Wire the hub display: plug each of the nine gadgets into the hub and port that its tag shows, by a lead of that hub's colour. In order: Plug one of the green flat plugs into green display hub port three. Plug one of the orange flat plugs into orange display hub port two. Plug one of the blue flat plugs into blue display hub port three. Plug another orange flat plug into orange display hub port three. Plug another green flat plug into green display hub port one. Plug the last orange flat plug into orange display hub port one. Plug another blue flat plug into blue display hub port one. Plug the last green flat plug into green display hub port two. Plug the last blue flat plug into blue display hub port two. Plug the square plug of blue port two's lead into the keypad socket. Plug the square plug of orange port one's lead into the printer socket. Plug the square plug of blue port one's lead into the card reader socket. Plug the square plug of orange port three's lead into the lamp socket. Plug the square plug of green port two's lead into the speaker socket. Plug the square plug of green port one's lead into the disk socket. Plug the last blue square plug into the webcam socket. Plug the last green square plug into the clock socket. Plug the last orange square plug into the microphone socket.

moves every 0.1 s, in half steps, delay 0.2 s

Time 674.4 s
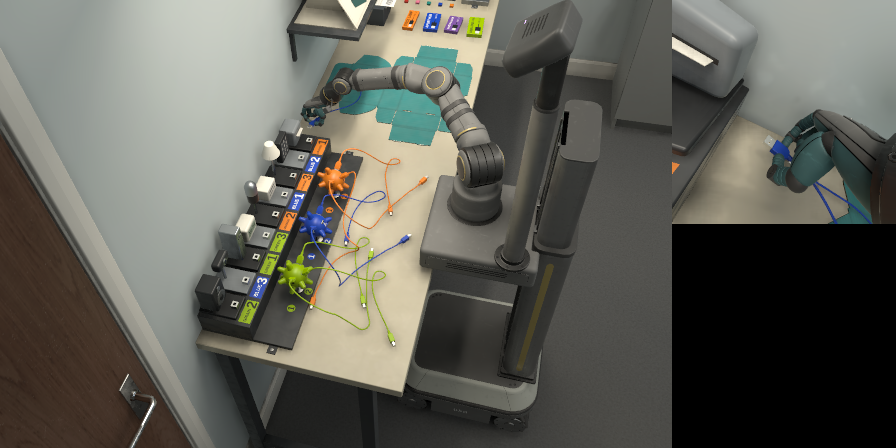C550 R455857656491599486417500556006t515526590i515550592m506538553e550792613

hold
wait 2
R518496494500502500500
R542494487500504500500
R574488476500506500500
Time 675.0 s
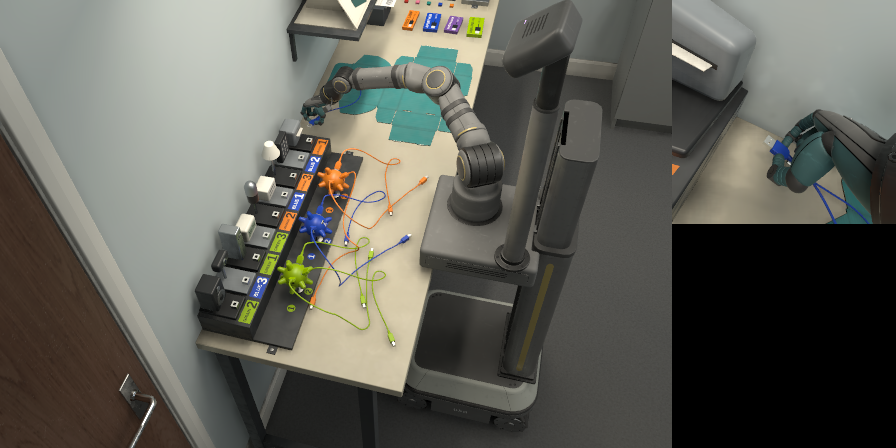C550 R455856656491599486417500556006t515526590i515550592m506538553e550792613

R601484466500508500500t501504498i501496498
R617476460500512500500e596408472
R623470455499516498500t501505498i501495497e593400455
R620458450499522498500t500506498i500494497e582394436
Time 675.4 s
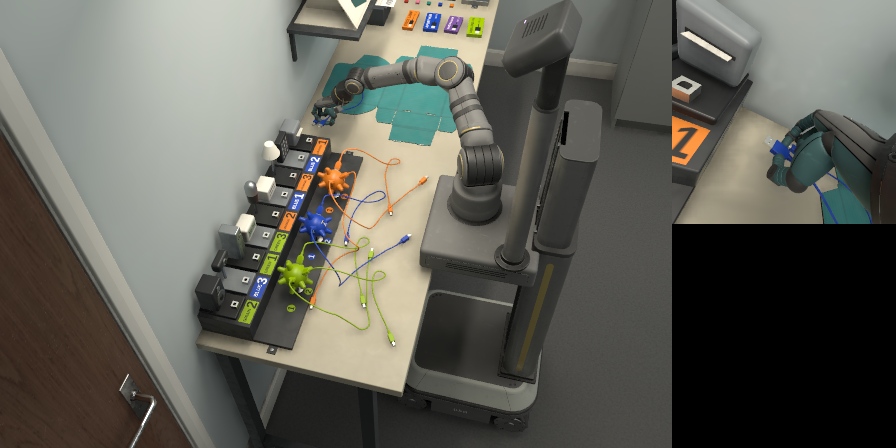C550 R466854652490599487419499559006t515526590i515550592m506538553e558784613

R613446448499526498500i501493497
R604430446499530498500t500508497i501493496
R594418449499532498500t501509496i502492495
R582404453499532498500i502491495
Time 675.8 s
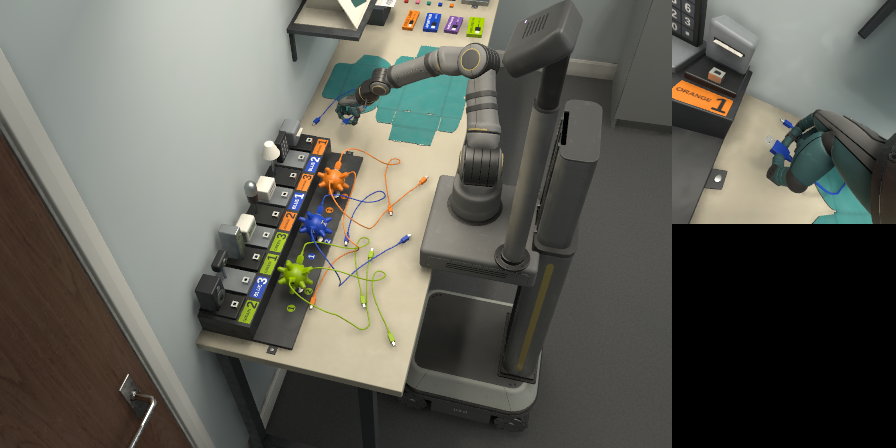C550 R485847645488599489426499568006t515526590i515550592m506538553e571767604

R570396457499530498500
R558388460499528498500e548450393
R547382466499524498500e551468406
R538376470499522498500e556484427
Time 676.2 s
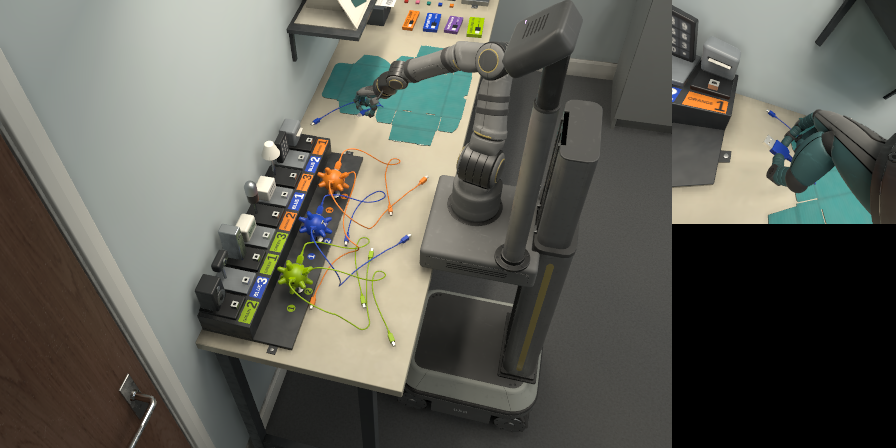C550 R498832638486599491439499579006t515526590i516550592m506538553e579752585

R530370476499518498500e554496446
R520364483497514500500e549504465
R513360491500510500500
R506358495498508501500
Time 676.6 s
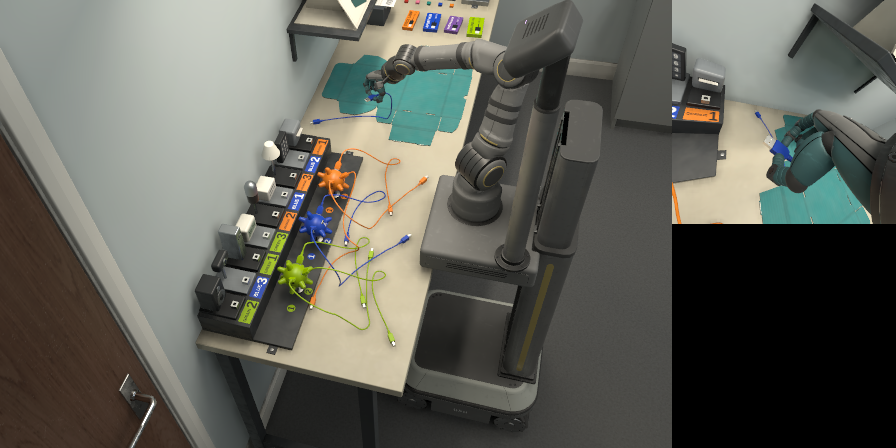C550 R504814633486599492449500586006t515526590i516550592m506538553e587748572

R503362498500506500500
R500386497
R499414498
R499448498
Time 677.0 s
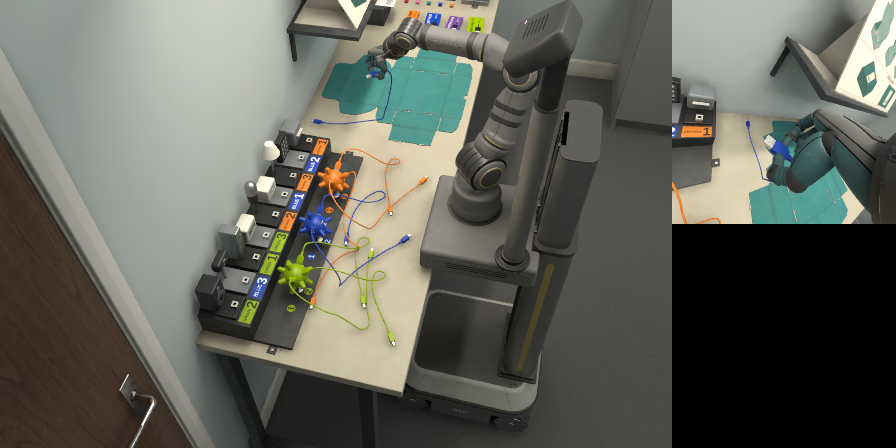C550 R505792632485599493453500588006t515526590i516550592m506538553e592749570

hold
Rt501507497i501493496
R498496501500502500500t500505499i500496498
Rt500504499
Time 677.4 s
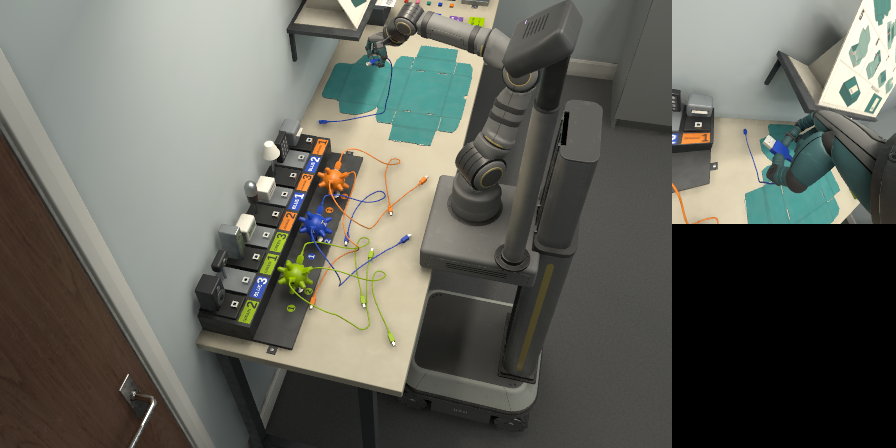C550 R505784632485599493453500588006t515526590i516550592m506538553e591749570

hold
Rm500500501
hold
hold
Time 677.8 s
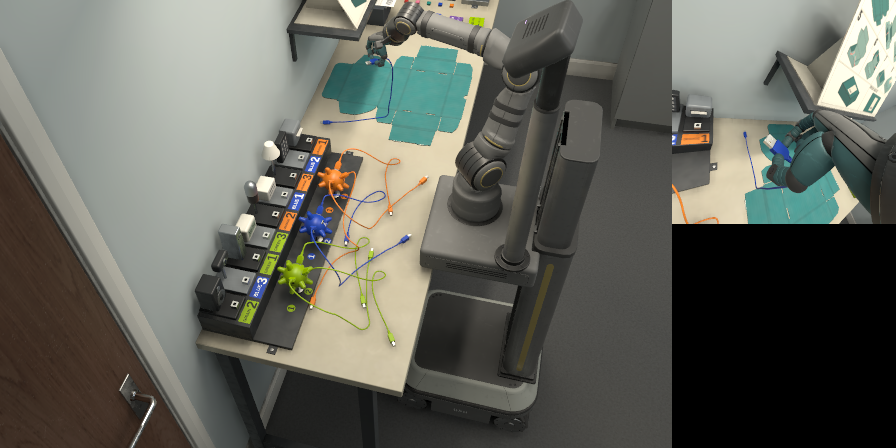C550 R505783632485599493454500589006t515526590i515550592m506538553e591749570

hold
hold
R497502502
hold
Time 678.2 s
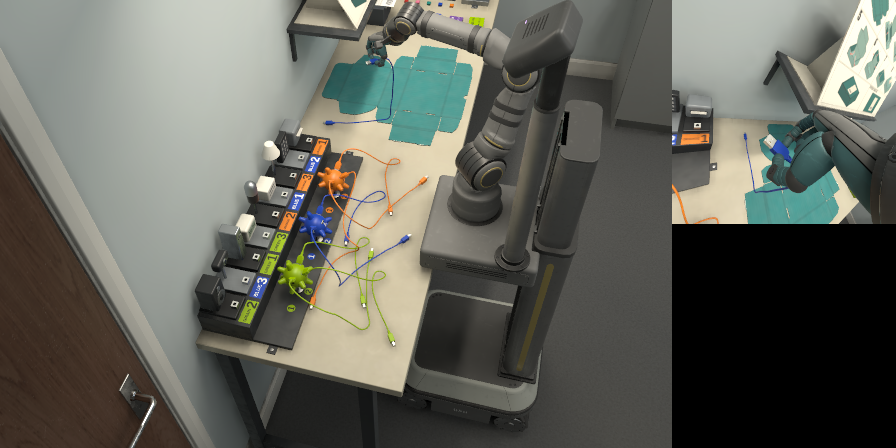C550 R505783632485599493454500589006t515526590i515550592m506538553e591749570

hold
hold
hold
hold
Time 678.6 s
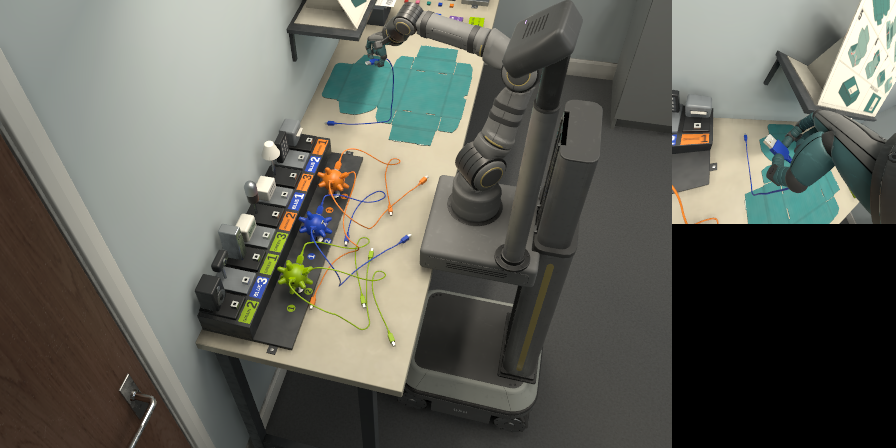C550 R505784632485599493454500589006t515526590i515550592m506538553e591749570

Re493494490
Re484488475
Re475482462
Re468480456
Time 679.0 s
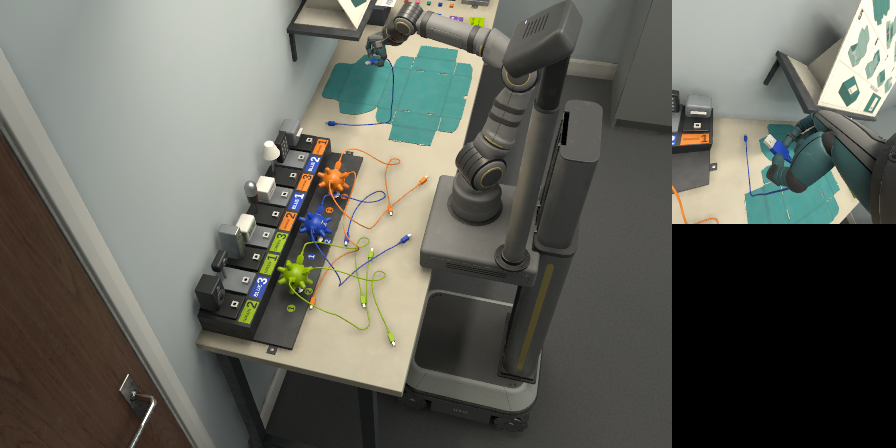C550 R505784632485599493454500589006t515526590i515550592m506538553e591749570

Re465482456
Re467486462
hold
hold
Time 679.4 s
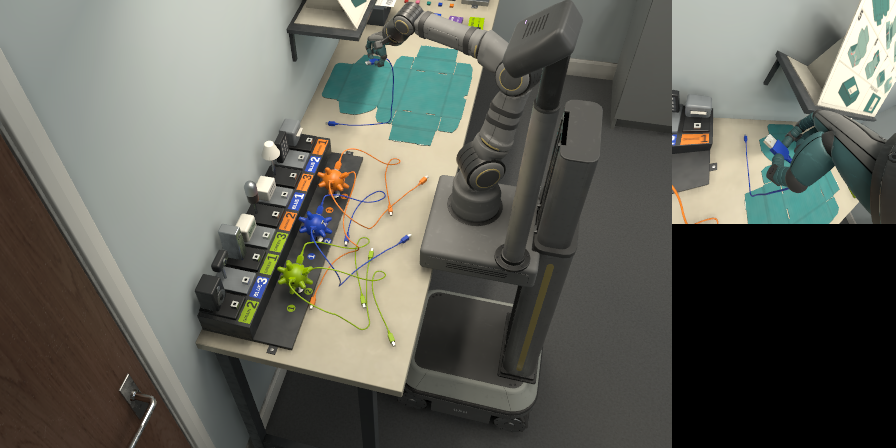C550 R505784632485599493454500589006t515526590i515550592m506538553e586746563

hold
hold
hold
hold
